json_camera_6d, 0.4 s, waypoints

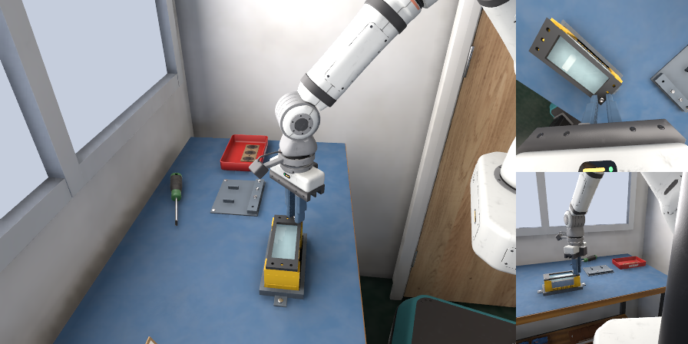R 79 88 769, 4 84 54, -61 -40 68, 15. Camera 1371, -3 -84 -54
{"arm": {"position": [0.079, 0.088, 0.769], "rotation": [-0.791, 0.359, -0.496, -0.610, -0.405, 0.681], "gripper": 0.015}}

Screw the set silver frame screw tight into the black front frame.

{"arm": {"position": [0.079, 0.088, 0.769], "rotation": [0.099, 0.538, -0.837, -0.994, 0.086, -0.062], "gripper": 0.015}}
